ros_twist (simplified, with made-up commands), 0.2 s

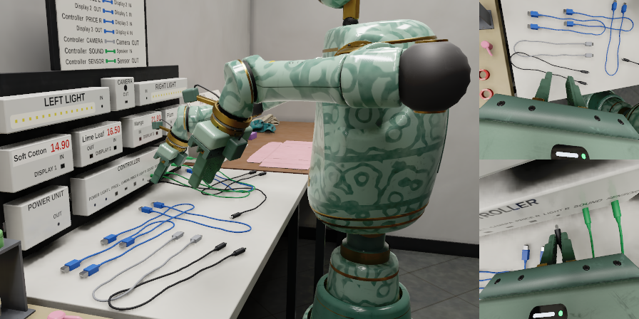R 592 -122 70, 51 -8 -86, -17 -99 0, 11. L 362 351 202, 43 -26 -87, -50 -87 1, 28. Base. Camera 198 1179 425, 11 -97 -22, -99 -11 0

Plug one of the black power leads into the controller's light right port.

right_twist: {linear: {x: 0.019, y: -0.016, z: -0.002}, angular: {x: 0.00, y: 0.00, z: 0.00}}
right_gripper: {position: 0.000}
left_twist: {linear: {x: 0.000, y: 0.000, z: 0.000}, angular: {x: 0.00, y: 0.00, z: 0.00}}
left_gripper: {position: 0.028}
cmd_vel: {linear: {x: 0.000, y: 0.000}, angular: {z: 0.00}}
